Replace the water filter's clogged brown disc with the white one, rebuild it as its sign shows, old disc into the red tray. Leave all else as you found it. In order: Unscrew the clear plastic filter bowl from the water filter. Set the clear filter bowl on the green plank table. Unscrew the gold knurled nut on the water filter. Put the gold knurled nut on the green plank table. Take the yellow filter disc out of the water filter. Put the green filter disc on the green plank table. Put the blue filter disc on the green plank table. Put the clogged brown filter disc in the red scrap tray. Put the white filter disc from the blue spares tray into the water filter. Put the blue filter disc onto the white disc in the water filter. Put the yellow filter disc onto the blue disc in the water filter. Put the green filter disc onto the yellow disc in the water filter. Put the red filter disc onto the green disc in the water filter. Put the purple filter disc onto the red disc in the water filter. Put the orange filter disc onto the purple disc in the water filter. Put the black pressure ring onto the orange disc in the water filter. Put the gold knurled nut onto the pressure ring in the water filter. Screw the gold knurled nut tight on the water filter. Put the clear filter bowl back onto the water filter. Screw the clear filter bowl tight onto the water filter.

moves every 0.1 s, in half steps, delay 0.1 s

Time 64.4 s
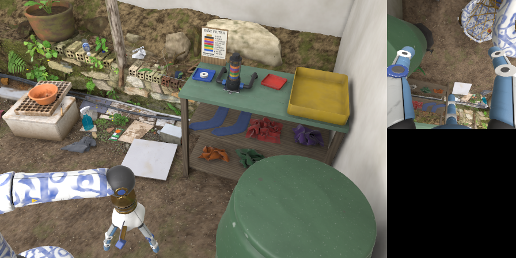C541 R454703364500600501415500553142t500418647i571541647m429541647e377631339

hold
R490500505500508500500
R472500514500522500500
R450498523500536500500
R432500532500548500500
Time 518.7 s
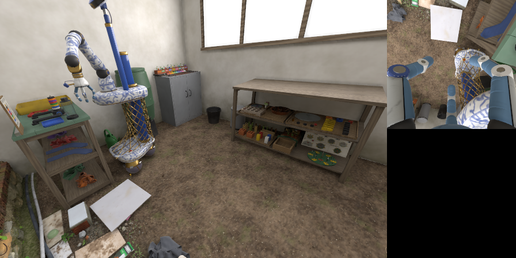C528 R311570515500600501446499584078t500453647i541523647m460524647e287464580

R544606518500496500500e574532472
R540608520498496500500e576536474
R540608522e578542476
R540604522498498498500e580550476
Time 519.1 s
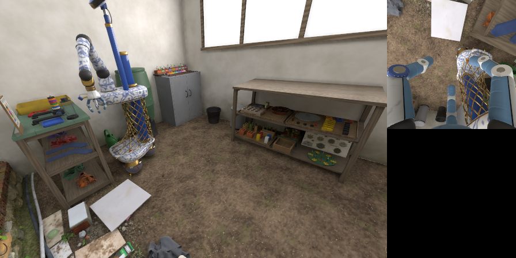C528 R320594519500600501444499583078t500453647i541523647m460524647e303473573

R538602520e578556480
R532586517498498500500e563552483
R523564512498498500500
R513534507
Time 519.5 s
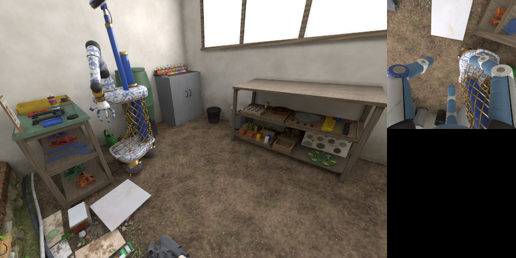C528 R327613523500600500443500582078t500453647i541523647m460524647e317484569

hold
hold
hold
hold
B496501500
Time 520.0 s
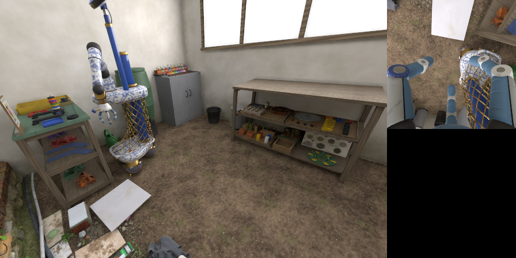C528 R328614523500600500443500582078t500453647i541523647m460524647e317484568

B489502500
B482504500
B475506499
B468508499
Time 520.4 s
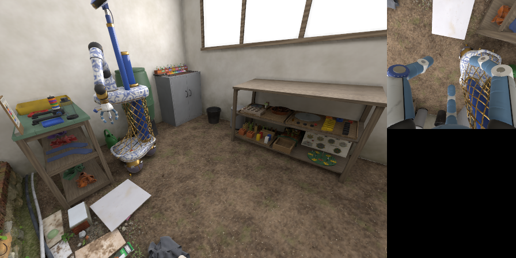C528 R333614526500600500443500582078t500453647i541523647m460524647e323484572

B462509499
B457510499
B453510499
B450511499
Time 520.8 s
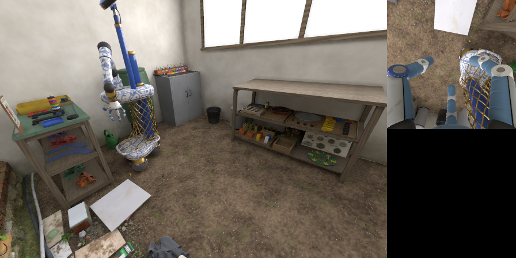C528 R347614535500600500444500583078t500453647i541523647m460524647e339484582

B447512499
B446513499
B445512499
B446512499
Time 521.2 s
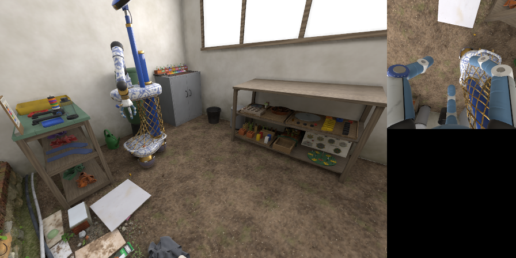C528 R368614547500600500444500583078t500453647i541523647m460524647e359484594

B448512499
B452511499
B455510499
B461509500
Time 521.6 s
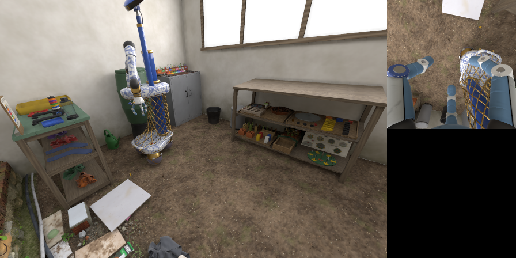C528 R387614559500600500444500583078t500453647i541523647m460524647e378484605

B466508500
B472507499
B478505499
B486503500
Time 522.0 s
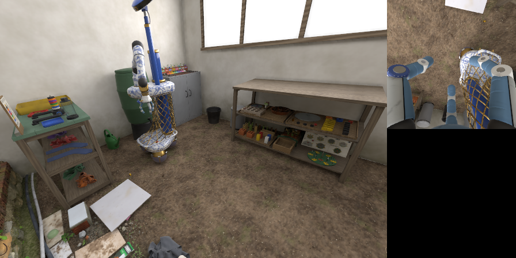C528 R399614566500600500444500583078t500453647i541523647m460524647e389484612

hold
hold
hold
hold
